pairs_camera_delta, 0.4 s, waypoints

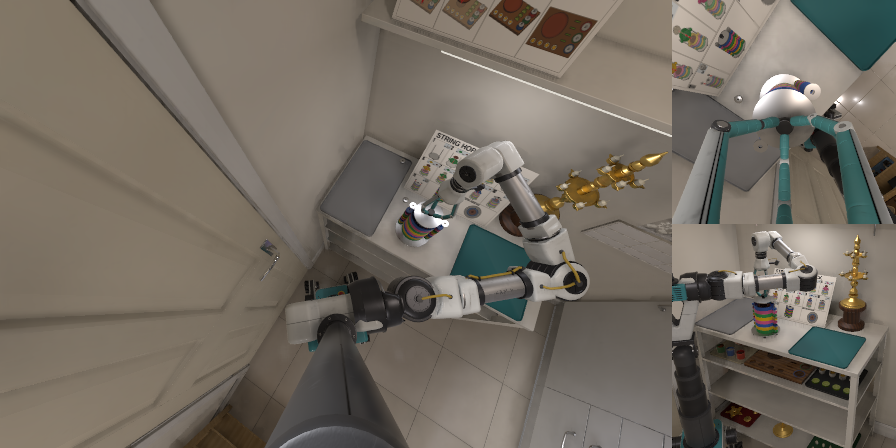R 361 -48 844, 0 33 94, -37 88 -31, 20, tips 0 -15 198, 14 9 199, -15 9 199. Base. Camera 1014, -1 -33 -94

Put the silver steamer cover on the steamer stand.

position x=-1 y=+3 z=+9 rotation rx=+0.0 ry=-0.3 rz=-0.7 grip=-4 thumb thumb_x=+0 thumb_y=+21 thumb_z=-8 index index_x=-30 index_y=-17 index_z=-14 middle middle_x=+31 middle_y=-17 middle_z=-15
